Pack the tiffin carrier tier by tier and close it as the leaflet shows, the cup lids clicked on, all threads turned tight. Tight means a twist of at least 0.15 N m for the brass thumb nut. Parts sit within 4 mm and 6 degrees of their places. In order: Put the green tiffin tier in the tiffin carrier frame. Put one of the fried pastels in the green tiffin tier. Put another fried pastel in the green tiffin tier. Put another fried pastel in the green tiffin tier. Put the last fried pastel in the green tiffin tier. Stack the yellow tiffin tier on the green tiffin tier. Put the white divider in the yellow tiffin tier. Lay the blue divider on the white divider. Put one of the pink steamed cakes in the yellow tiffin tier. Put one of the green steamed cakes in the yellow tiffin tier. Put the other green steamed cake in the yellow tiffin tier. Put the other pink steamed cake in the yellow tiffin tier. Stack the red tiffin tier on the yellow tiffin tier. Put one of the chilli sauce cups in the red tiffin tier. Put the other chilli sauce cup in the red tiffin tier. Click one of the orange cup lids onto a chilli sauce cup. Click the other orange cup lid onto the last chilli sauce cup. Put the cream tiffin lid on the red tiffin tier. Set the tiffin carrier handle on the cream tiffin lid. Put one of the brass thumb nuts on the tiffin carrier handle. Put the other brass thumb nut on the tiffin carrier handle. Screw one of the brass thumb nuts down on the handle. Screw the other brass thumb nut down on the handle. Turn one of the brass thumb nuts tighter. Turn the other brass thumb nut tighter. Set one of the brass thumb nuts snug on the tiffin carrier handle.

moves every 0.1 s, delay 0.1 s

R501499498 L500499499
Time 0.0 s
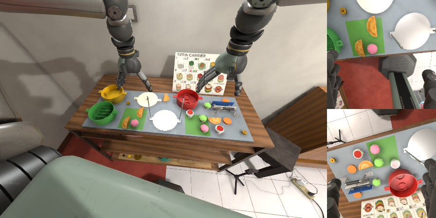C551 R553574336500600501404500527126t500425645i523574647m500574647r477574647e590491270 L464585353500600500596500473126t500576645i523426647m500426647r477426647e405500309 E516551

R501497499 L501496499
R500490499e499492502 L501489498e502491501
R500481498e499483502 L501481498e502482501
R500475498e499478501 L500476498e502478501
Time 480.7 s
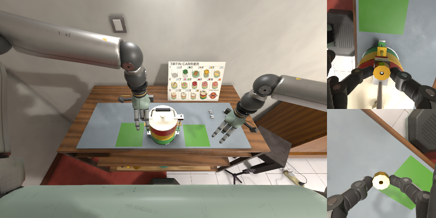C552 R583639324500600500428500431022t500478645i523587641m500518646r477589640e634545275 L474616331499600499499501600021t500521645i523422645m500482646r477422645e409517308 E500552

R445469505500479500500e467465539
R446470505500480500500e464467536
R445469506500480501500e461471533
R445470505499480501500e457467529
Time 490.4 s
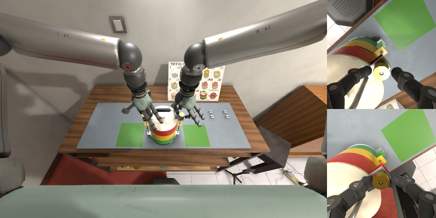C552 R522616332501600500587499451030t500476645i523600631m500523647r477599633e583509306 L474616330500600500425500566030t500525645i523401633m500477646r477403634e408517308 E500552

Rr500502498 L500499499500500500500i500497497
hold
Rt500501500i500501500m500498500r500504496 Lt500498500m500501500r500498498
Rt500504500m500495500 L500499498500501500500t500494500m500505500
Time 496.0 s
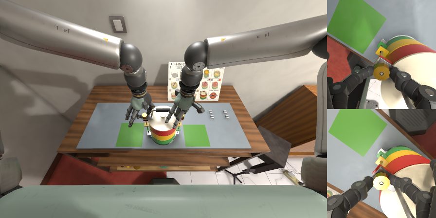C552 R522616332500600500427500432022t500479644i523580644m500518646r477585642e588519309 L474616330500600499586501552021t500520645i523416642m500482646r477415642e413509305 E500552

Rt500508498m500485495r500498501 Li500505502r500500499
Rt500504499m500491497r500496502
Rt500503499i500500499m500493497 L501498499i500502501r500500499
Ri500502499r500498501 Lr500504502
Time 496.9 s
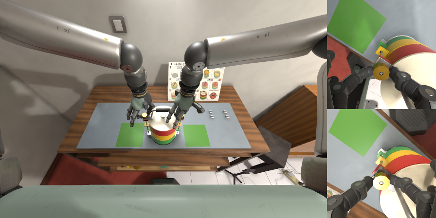C552 R522616332500600500427500432023t500478645i523581643m500519646r477582644e588519309 L474616330500600499585501552021t500520645i523422645m500482646r477422645e413509305 E500552

R500499499500493500500t500501500m500500499 L500498499501493500500t500501500m500501500r500499500
R500499499500483500500t500499500i500499500m500501500 L500498499501483500500m500499500
R500499499500473500500 L500498498500473500500t500501500
R500499499501461500500t500498500m500501500e497493498 L501499498500461500500t500501500m500500499e498506503
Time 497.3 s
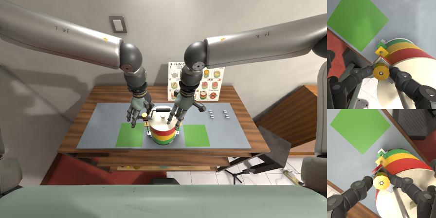C552 R522616332500600500441500419025t500478645i523580643m500520646r477582644e587518309 L474616330500600500575500567024t500521645i523422645m500480647r477421645e412509305 E500552

R500499499501451501500 L500500499500452500500t500502500m500500499
R500499499500448501500m500501500 L500500499500448500500t500504500m500498500
R501499499500447500500e494490497 L500499499501446500500m500497500e496509503
R500500499500446500500i500507497m500501500r500507496 L500499498501446500500t500502500i500497499m500498500r500497498
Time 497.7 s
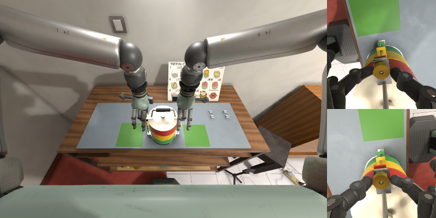C552 R522616332500600500508500400027t500476645i523580643m500521646r477582644e586516308 L474616330500600500513500599028t500524645i523422645m500478646r477421645e411513306 E500552

R500499498500446500500t500499500i500515492m500502500r500513492 L500499498500446500500i500487493r500488493
R500499499501447501500i500514492r500516489 L500500498500447500500i500486492r500483489e498509504
R501499499500450501500i500512492r500512491 L500500499500451500500i500486492r500484490
R500499499500468500500i500510493r500509493 L500499498500468500500i500487491r500488491
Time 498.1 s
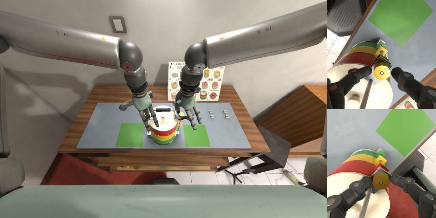C552 R522616332500600500577500436030t500476645i523593637m500523646r477595635e584511307 L474616330500600500438500579030t500525645i523410639m500477646r477409638e409516307 E500552

R500499499500489500500i500508494 Li500490492r500492494
Rr500503497 L500499499
Rr500501499 Li500497497r500496496
Rr500501499 Li500497498
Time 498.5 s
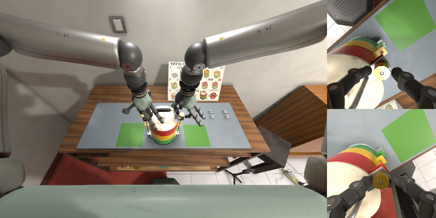C552 R522616332500600500588500452030t500475645i523602630m500523646r477601630e584510306 L474616330500600500425500566030t500525645i523401633m500477646r477399631e408518308 E500552

Li500497498
Li500496496r500496496
L500500498i500498498r500496496
Li500497497
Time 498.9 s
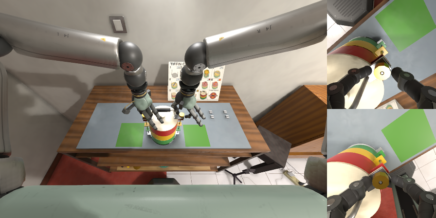C552 R522616332500600500587500451030t500475645i523602629m500523646r477602629e584510306 L474616330500600500425500566030t500525645i523400631m500477646r477401632e408518308 E500552

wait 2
R500500499t500503500m500497500 Lt500496500i500498498m500503500r500497497
R500500499500502500500t500505500m500495500e498499500 L500499499500502500500t500495500m500505500
R499500499500504500500e499498500 L500499499500504500500t500495500
R500499498500507500500t500499500m500495500 L501499499500507500500t500500499m500505500
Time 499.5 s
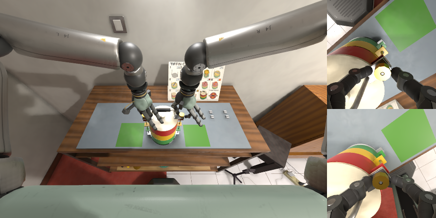C552 R522616332500600500587500450027t500477645i523602629m500521646r477602629e583510306 L474616330500600500425500567026t500523645i523400632m500479646r477401633e408518308 E500552

R500499498500513500500t500502499m500497499 L501500499501513500500t500498500m500501500
R500499499500520500500t500507498i500498501m500490497r500497503 L501500499501520500500t500494498i500498498m500507498r500497497
R500499499500535500500t500512496i500494505m500485494r500494505 L500499499500535500500t500488496i500501501m500513495r500500499e504493498
R500500499500548499500t500509497i500494505m500488495r500494505 L500499499499548500500t500486495i500505504m500517493r500503503
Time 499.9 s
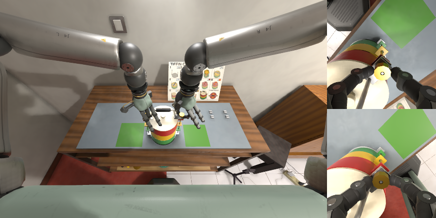C552 R522616332500600500576500435023t500478645i523602630m500519647r477602629e584511307 L474616330500600501440500580024t500523645i523401632m500481647r477402633e409517308 E500552

R500499499500554499500t500507498i500494505m500490496r500494505 L500499499500554500500t500488496i500506505m500515494r500505504
R500499498500555499500t500508498i500494505m500488496r500494505e503508503 L500499499500555500500t500488496i500507505m500516494r500504503e505491498
R500499498500556500500t500509497i500493505m500486495r500493505 L500499499500556500500r500504503
R500499498500556500500t500510497i500493505m500484494r500494505 L500498499500556500500i500504503r500504502
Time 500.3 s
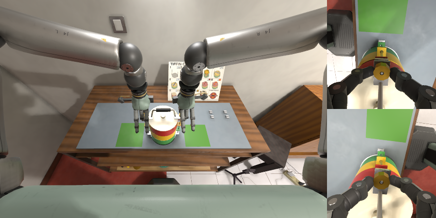C552 R522616332500600500510500400021t500480645i523595636m500518646r477595635e586515308 L474616330500600500511500599021t500521645i523407637m500482646r477407637e411513306 E500552

R500499499500555499500t500511496e502509503 L501499499500555500500i500505503r500503502e506490497
R500499499500551499500i500496502r500497502 L501499499500551500500
R501499498500532500500i500498501m500484494r500498501 L500498499500532500500i500502501m500517493r500504503
R501499498500512500500i500498501 L500499499500512500500i500503502r500503502
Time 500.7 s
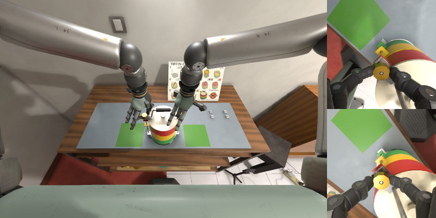C552 R522616332500600500435500424021t500480645i523588641m500518646r477588640e587518309 L474616330500600500580500560021t500520645i523413641m500482646r477411640e413509305 E500552

Ri500496502 Li500504502r500501501
hold
R500499499500499500500t500508497i500498501m500488495r500503498 L501498499501499500500t500492497i500501500m500513495r500498499
R500499499500496500500t500503499i500502499m500496499r500502499 L501498499501496500500t500497499i500498499m500505499r500499500
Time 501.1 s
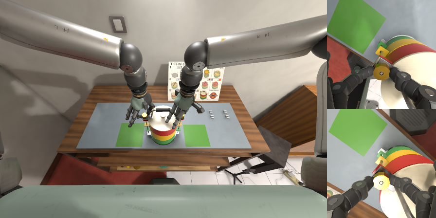C552 R522616332500600500427500432021t500480644i523584643m500518646r477584643e588519309 L474616330500600500586500551020t500520645i523417643m500482646r477413642e413508304 E500552

R501499498500492500500t500499500m500501500r500501500 L500499499500493500500t500501500i500497499m500500501r500501501
R500499498500484500500 L500499499500484500500m500500499
R500499499500474500500t500499500e497494499 L500499499500473500500t500501500m500500499
R500499499500461501500t500499500m500500499 L500499498500461499500t500501500m500500499
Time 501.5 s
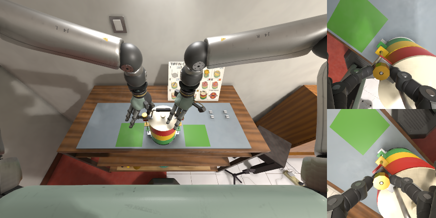C552 R522616332500600500437500423024t500478645i523585642m500520646r477584643e587519309 L474616330500600500578500562024t500521645i523414642m500480647r477413642e413509305 E500552

R500499499500451501500t500498500i500503498m500502500r500502499 L500500498501451499500t500503500m500499500e496508503
R500500499500447500500t500498500 L500500499501447500500m500498500
R500499499501447500500r500502499e494490498 L500499498500447500500i500499499
R500499499501447501500 L499499498500447500500r500499499
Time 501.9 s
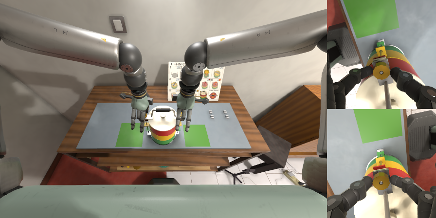C552 R522616332500600500499500400027t500477645i523587641m500521646r477586642e586515309 L474616330500600501522499598027t500524645i523414642m500478646r477414642e411512306 E500552

R500499499500446501500i500504498r500504497 L500499499500446500500i500491494r500491494
R500499499500447501500i500509494m500501500r500510493e494491497 L500500499500447500500i500488491e498509503
R500499499501450500500i500510492r500508494 L500500499500450500500i500488491r500491493
R500499499501469500500i500506495 L500499498500469500500i500492494r500495496
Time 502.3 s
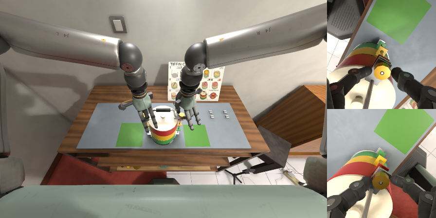C552 R522616332500600500571500430029t500476645i523593637m500522646r477589640e584511307 L474616330500600500445500583030t500525645i523407637m500477646r477407638e409517307 E500552

R500499499i500507494m500501500r500508493 L500499498500489500500i500492493r500496496
Ri500508493r500508493 Li500496497r500495496
R501499499500500500500i500507494 Li500497497
Ri500503497r500504497 L500499499
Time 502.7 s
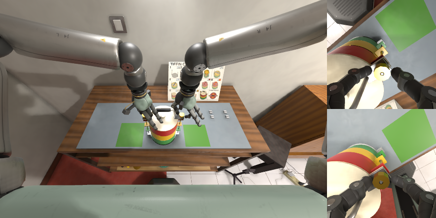C552 R522616332500600500588500452030t500476645i523600632m500523646r477599632e583510306 L474616330500600500424500565030t500525645i523399631m500477646r477405636e408518308 E500552

Lr500496497
Rt500499500 Li500499499r500496497
Lr500496496
R500500498500501500500t500503500m500497500 Lt500497500m500503500r500496496
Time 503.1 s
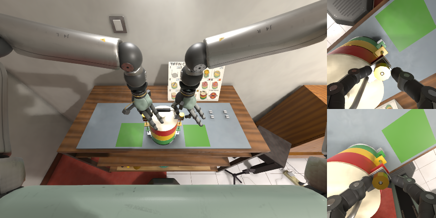C552 R522616332500600500588500452030t500476645i523602629m500523646r477603629e583510306 L474616330500600500424500565030t500525645i523398629m500477646r477401633e408518308 E500552

R499500498500502500500t500505500m500495500 L500500499500501500500t500495500m500505500r500497497
R499499499500503500500 L500500499500503500500
R500499499500505500500t500500501m500495500 L500499499500505500500t500498500m500505500
R500499499500510500500t500501500m500499500 L500499498500510500500m500501500
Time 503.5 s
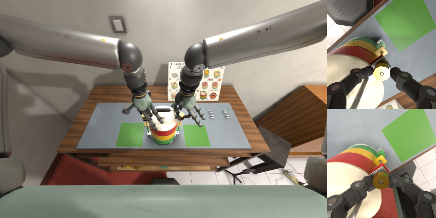C552 R522616332500600500587500450024t500478645i523603629m500520647r477603629e583510306 L474616330500600500426500567024t500522645i523398629m500481647r477401633e408518308 E500552

R500500499500516500500t500505498i500499501m500493497r500499501 L500499498500516500500t500495498i500502502m500508497r500497498
R500500499500527500500t500510496i500494505m500487495r500496503 L500499499500527500500t500490496i500505505m500514494r500501500e503495499
R500499499500542500500t500513495m500483493r500493506 L500499499500542500500t500487496i500506505m500517493r500504503
R500499499500551500500i500494505r500494505e503508503 L501499499500552500500t500488496i500506505r500506505e505491498
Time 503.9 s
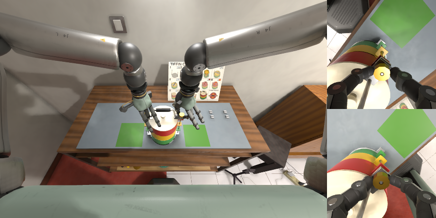C552 R522616332500600500571500429022t500479645i523601630m500518646r477601631e584512307 L474616330500600500445500584021t500521645i523399631m500482646r477401632e409517307 E500552

R500499498500554499500t500511496i500494505r500494505 L501499499500555500500i500506505r500506505
R500498498500555499500i500494505m500483494r500494505 L501499499500555500500i500507505r500507505
R500499498500555500500i500493505r500493505 L501499499500555500500i500507505e506490497
R500499498500556500500i500493504 L501498499500556500500r500504503
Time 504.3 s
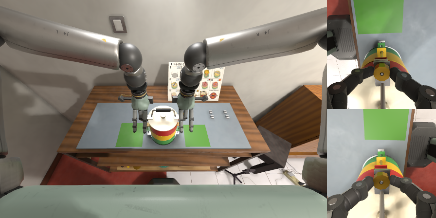C552 R522616332500600500500500400021t500480644i523594636m500518646r477594637e586515308 L474616330500600500521500598020t500520645i523407637m500482646r477408638e410513306 E500552

R500498498500555500500e501507503 L501499499500555500500i500505503m500517494r500505503
R500499498500543500500i500495503r500497502 L501499499500543500500
R500499498500520500500i500493504 L501498498501520500500i500504502r500501501
Li500504502r500502501
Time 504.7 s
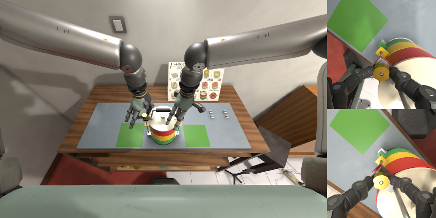C552 R522617332500600500431500428021t500480644i523587641m500518646r477589640e588519309 L474617330500600500583500556020t500520645i523413641m500482646r477414642e413509305 E500552

R500499499500501500500
Li500504502m500518493r500501500
L500499498500500500500r500501500
Li500503501r500502501
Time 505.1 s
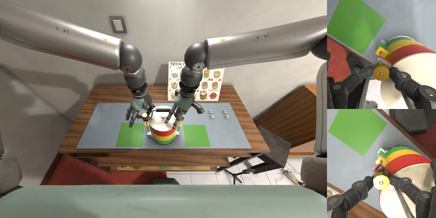C552 R522617332500600500427500432021t500480644i523581644m500518646r477587641e588519309 L474616330500600501585500552020t500520645i523417643m500482646r477416643e413509304 E500552

Li500503501r500504502
R500498498500498500500t500506498m500491497 L500499498500498500500t500495498i500501500m500509497r500501501
R500498498500495500500t500499500m500499500 L501499498500495500500t500499500i500498499m500501500r500498499
R500499498500488500500m500501500 L501499498500488500500t500501500m500499500
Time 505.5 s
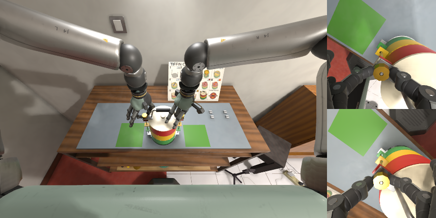C552 R522617332500600500428500431021t500480644i523581644m500518646r477587641e588519309 L474617330500600500585500552021t500520645i523421644m500482646r477418644e413509304 E500552

R501499499500479500500 L500499498500478499500
R501499499500467500500t500499500m500501500 L500499498500467499500t500501500i500499500m500500499e497506502
R500499499500456500500m500501500 L500499499500456500500t500501500m500499500
R500499499501449500500t500498500m500502500e495490497 L499499499500449500500t500503500m500498500
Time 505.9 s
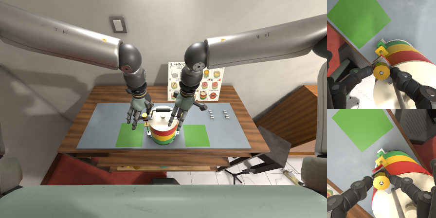C552 R522616332500600500453500412025t500478645i523581644m500520647r477587641e587518309 L474616330501600500565500576025t500522645i523418643m500479647r477416642e411511305 E500552

R500499499501447501500 L499500499500446500500m500498500
R500499498500446501500i500506497r500504497 L499500498500446500500i500498499m500498500r500498499e498509504
R500499499500446500500i500513492m500501500r500508494 L500499499500446500500i500489493r500490494
R500499499501447500500m500501500r500509494e493490497 L500499499500446500500i500487492r500489492
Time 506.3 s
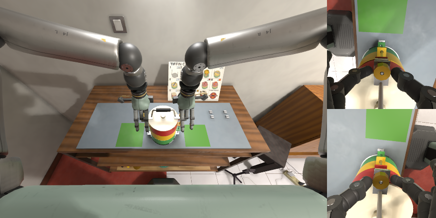C552 R522616332500600500528500404028t500476645i523582644m500522647r477588641e586514308 L474616330500600500492500600029t500524645i523418643m500478647r477415642e410514306 E500552

R500499499500447501500i500511493r500509494 L500499499500447500500i500487491r500491493
R500499499500458501500i500509493r500507494 L500499498500459500500i500489492r500495496
R500499499500480500500i500507495 L500499498500480500500i500492493e502500501
Rt500499500i500505496r500504496 L501499499
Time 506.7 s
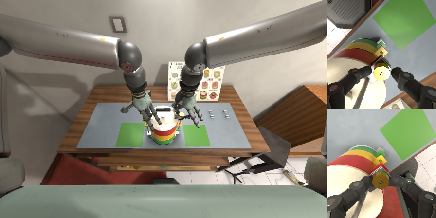C552 R522616332500600500586500448029t500476645i523596635m500523647r477598633e584510306 L474616330500600500427500568030t500525645i523403634m500477647r477407637e408518308 E500552

Ri500504497r500507494 Li500498498r500496496
Ri500502498 Li500496496r500496497
Rt500503500i500502498m500496500r500505496 L500500499t500496500i500496496m500504500r500493494
R500500499500502500500t500505500m500495500 L500500499500502500500t500495500m500505500
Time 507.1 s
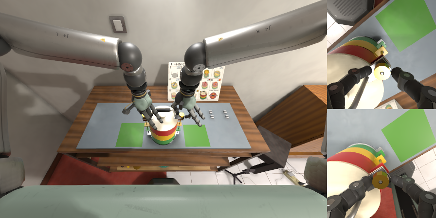C552 R522616332500600500588500452030t500475645i523601630m500523647r477601631e583510307 L474616330500600500424500565030t500525645i523401632m500477647r477405635e408517307 E500552

R500500500500504500500m500495500 L500500499500504500500t500495500m500505500
R500499500501505500500t500499500m500495500 L500500499500505500500t500498500m500505500
R501499499501509500500t500502500i500502498m500496499 L500500498501509500500t500498499m500504499
R501499498500516500500t500506498i500500499m500489496r500498502 L500500498501516500500t500494498i500498498m500510496r500501500
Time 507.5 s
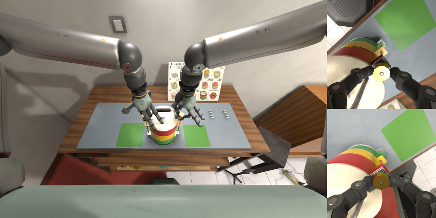C552 R522616332500600500585500448024t500478645i523600631m500519647r477602629e584510307 L474616330500600500427500569023t500522645i523402633m500481647r477399630e409517307 E500552

R500500499500528500500t500511496i500497503m500484493r500495505e501504502 L500499499500528500500t500489496i500501501m500516493r500504504
R500499499500542500500t500513496i500494505m500483493r500494505 L500499499500542501500t500487496i500504503m500517493r500507506
R499499499500552500500t500513496i500494505m500483493r500493505 L500499499500552500500i500505504r500507505
R500499499500555499500t500512496i500494505r500494505 L500499499500555500500t500488496i500506504r500506505e505491497
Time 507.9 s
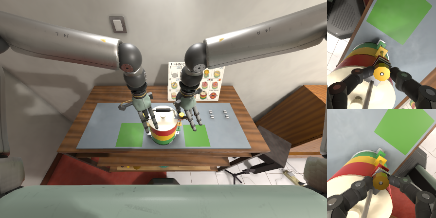C552 R522616332500600500557500418021t500479645i523597634m500517646r477598633e585512307 L474617330500600500461500592021t500521645i523404635m500482646r477403634e409516307 E500552

R500498499500556499500i500495504r500493505e502507503 L500499499500556500500i500506504r500505504
R500499499500555500500m500482493r500493504 L500499499500555500500m500517493r500506504
R500499499500555500500 L501499499500555500500i500505503r500503502
R500499499499556500500i500499501r500494504e502509503 L501499499500556500500e507490497
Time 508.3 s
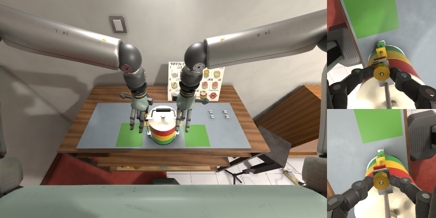C552 R522616332500600500479500402021t500479645i523590639m500518646r477590639e587516309 L474617330500600500541500591020t500520645i523411639m500482646r477410639e411512306 E500552

R500499499500544500500r500493504 L500499499500544500500i500505503
R500498499500520499500 L500499498500520500500
R500499499500505500500 L500499498500505500500
R500499499r500497501
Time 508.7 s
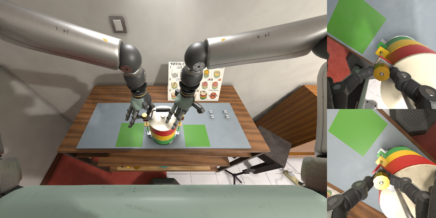C552 R522616332500600500427500432021t500479645i523588641m500518646r477582643e587519310 L474617330500600500585500552020t500520645i523415642m500482646r477414642e412509305 E500552

Rr500497501
R500499499500498500500t500506498m500491497r500499500 L500499499501498500500t500494498m500509497r500499499
R500499499500495500500t500501500i500501500m500499500r500502499 L500499499500495500500t500501500m500501500r500499500
R500499499500488500500t500499500m500501500 L500499499500489500500m500499500
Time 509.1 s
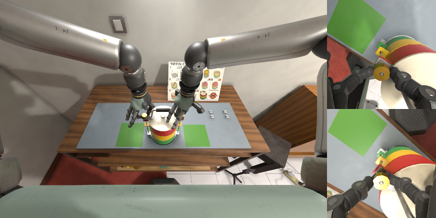C552 R522616332500600500427500431021t500479644i523588641m500518647r477579644e588519309 L474617330500600500585500552021t500520645i523416643m500482646r477414642e412509304 E500552

R500499499500479500500t500499500 L500499499500479500500t500501500
R500499499500467500500t500499500m500500499r500501500 L500499498500467500500t500501500m500499500
R500499499501455500500t500498500i500499501m500501500 L501499499500455500500t500501500i500499499m500499500
R500499498501449500500t500497500m500502500e495490497 L500499499501449500500t500503500m500497500r500499500e498508504
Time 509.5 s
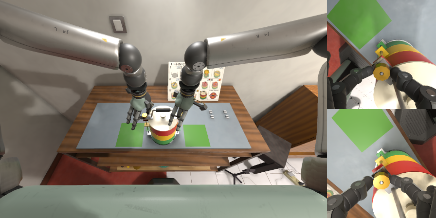C552 R522616332500600499452499412025t500478645i523588641m500520647r477581643e587518309 L474616330500600500565500576025t500522645i523416643m500480647r477414642e411511305 E500552

R500499498501447500500t500497500i500499501 L500499499501447500500
R500499498500447501500t500499500i500503498m500502500r500505497 L500499498500446500500t500502500i500498499r500499499
R500500499500446501500i500507495r500512492e496491497 L501499499500446500500i500490494r500493495e499509504
R501500500500446500500i500512491r500513491 L501500499500446500500i500487491r500487491
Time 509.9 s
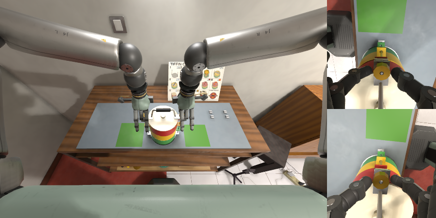C552 R522616332500600500528500404029t500475645i523588641m500522647r477582643e586514308 L474616330500600500493500600030t500525645i523415642m500477647r477414642e410515307 E500552

R501499499501446500500i500509493r500513491 L500499499500446500500i500488492
R500499498500459501500i500505496 L500499499500459500500i500491493r500494495e499507503
R500499499500480501500i500505496r500506496 L500499499500480500500i500494495r500494495
R500499499i500505496r500505496 Li500496496r500495495
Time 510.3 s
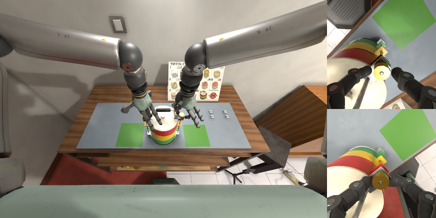C552 R522616332500600500585500447030t500475645i523597634m500523647r477597633e584510307 L474616330500600500428500569030t500525645i523402633m500477647r477403634e409518308 E500552

Lr500495496
hold
Rt500503500i500501499m500496500 L500500498t500496500m500504500
R500499499500502500500t500505500m500494500 L499500498500502500500t500495500m500505500
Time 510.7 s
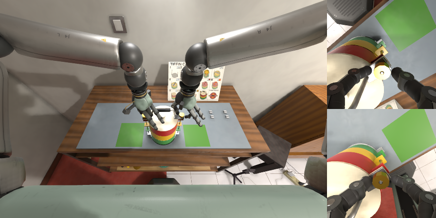C552 R522616332499600500588500452030t500475645i523601630m500523647r477602630e584510306 L474616330500600500424500565030t500525645i523398629m500477647r477398629e409518308 E500552

R500499499500504500500 L499500498500504500500t500495500m500505500
R500500499500506499500t500499500m500494500 L500499498500505500500t500499500m500505500
R500500498500509499500t500503499m500495498 L500499498500509500500t500497499m500504499
R500499498500515500500t500507497i500499501m500489495r500496504 L500499499500516500500t500493497i500502502m500510496r500502502
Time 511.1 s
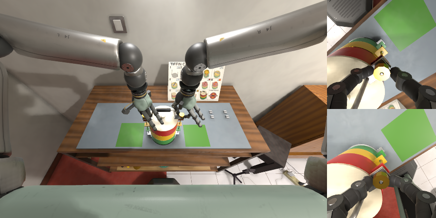C552 R522616332500600500585500447024t500478645i523601631m500519647r477602629e584510307 L474616330500600500427500569024t500522645i523398629m500481647r477398629e408518308 E500552

R500499499500527500500t500513496i500496503m500483493r500494505e502505502 L500499499500528500500t500488495i500505504m500516493r500506505
R500499499500542500500t500513496i500493506m500483493r500494505 L500499499500542500500t500487496i500506505m500517493r500508506e505491498
R500499499500552500500i500493505r500494505 L500499499500551500500i500506505m500517493r500507506
R500499499500555499500i500494505m500483493r500494505e503509504 L501499499501555500500t500488496i500506505r500506505
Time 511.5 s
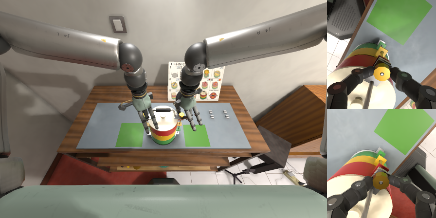C552 R522616332500600500557500418021t500479645i523597634m500518646r477598633e585512307 L474617330500600500461500592021t500521645i523402632m500482646r477403634e409516307 E500552

R500499499500555499500i500493505r500493505 L501499499500555500500i500507505r500507504
R500499498500555499500i500493504 L500499499500555500500i500507504e506491497
R500499499500556500500i500496503 L501498499500556500500i500507504r500503502
R500499499500556500500i500497502r500496503e502508503 L501498499500556500500i500507504
